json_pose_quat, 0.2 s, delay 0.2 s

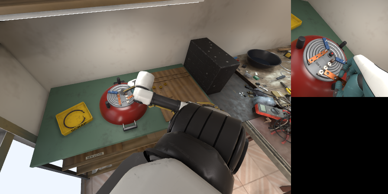R 384 -385 173, 0 -3 -100, 95 -32 1, 3, tips 17 33 107, 18 58 108, 7 45 63, -10 43 56, -22 42 51. Base. Head -51 51. Camera 38 -64 732, 40 -49 -78, -78 -63 0
{"arm": {"position": [0.384, -0.385, 0.173], "rotation": [0.012, 0.813, 0.582, -0.011], "gripper": 0.003, "thumb": [0.017, 0.033, 0.107], "index": [0.018, 0.058, 0.108], "middle": [0.007, 0.045, 0.063], "ring": [-0.010, 0.043, 0.056], "little": [-0.022, 0.042, 0.051]}, "base": [0.000, 0.000, 0.000], "head": [-0.890, 0.888]}

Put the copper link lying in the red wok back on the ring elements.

{"arm": {"position": [0.410, -0.379, 0.173], "rotation": [0.008, 0.712, 0.702, -0.005], "gripper": 0.000, "thumb": [0.017, 0.038, 0.103], "index": [0.019, 0.051, 0.105], "middle": [0.007, 0.044, 0.063], "ring": [-0.011, 0.042, 0.056], "little": [-0.021, 0.042, 0.051]}}
